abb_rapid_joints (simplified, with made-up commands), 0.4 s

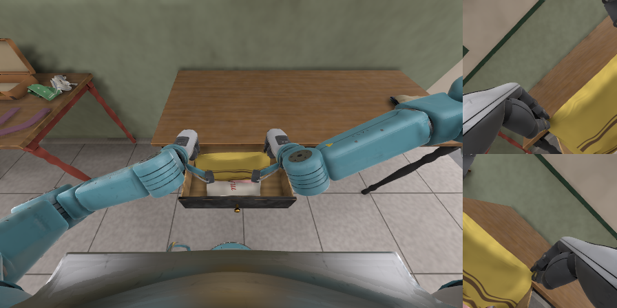R joints 98 35 -120 139 18 -92 116, 421 -121 994, 31 0 -95, 95 1 31, 0, tips 14 42 123, 22 50 125, 5 42 122. L joints 41 34 -63 139 -3 -101 68, 418 116 993, 31 0 -95, -95 -1 -31, 0, tips 15 -37 124, 22 -48 125, 5 -45 122. Torso joints 353. Base. Head 0 55. Camera 124 0 1398, 57 0 -82, 0 -100 0
T_ROB_R: MoveAbsJ [97.9,34.6,-119.7,139.4,17.9,-92.2,116.0], v10, fine, tool0;
T_ROB_R: g_MoveTo 0.0;
T_ROB_R: Set_thumb [13.9,42.2,123.3];
T_ROB_R: Set_index [22.2,49.6,125.5];
T_ROB_R: Set_middle [5.1,42.3,122.4];
T_ROB_L: MoveAbsJ [41.3,34.1,-63.3,139.2,-3.2,-101.2,67.8], v10, fine, tool0;
T_ROB_L: g_MoveTo 0.0;
T_ROB_L: Set_thumb [15.4,-37.0,123.8];
T_ROB_L: Set_index [21.5,-48.2,125.0];
T_ROB_L: Set_middle [4.8,-44.8,122.4];
Set_torso [353.3];
Set_base [0.0,0.0,0.0];
Set_head [-0.1,55.0];

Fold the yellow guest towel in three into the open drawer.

T_ROB_R: MoveAbsJ [91.4,32.3,-124.4,138.8,10.7,-94.9,119.8], v150, fine, tool0;
T_ROB_R: g_MoveTo 0.1;
T_ROB_R: Set_thumb [20.0,76.4,103.9];
T_ROB_R: Set_index [18.1,24.6,111.6];
T_ROB_R: Set_middle [4.9,35.6,118.3];
T_ROB_L: MoveAbsJ [35.5,36.1,-68.3,138.8,-10.0,-97.7,71.3], v150, fine, tool0;
T_ROB_L: Set_thumb [20.5,-73.4,104.7];
T_ROB_L: Set_index [17.4,-22.1,110.0];
T_ROB_L: Set_middle [5.0,-37.4,118.4];
Set_base [0.0,-0.2,0.0];
